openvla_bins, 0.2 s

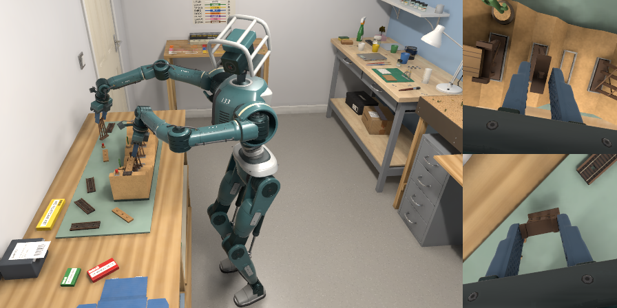R -690 -185 1954, -28 72 63, 45 -48 75, 39. L -443 -8 1697, -31 81 49, -8 -54 84, 22. Base. Camera 1047, 0 -84 -54

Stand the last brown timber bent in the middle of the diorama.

148 116 93 128 147 140 77 128 124 125 128 128 128 65 128 128 128
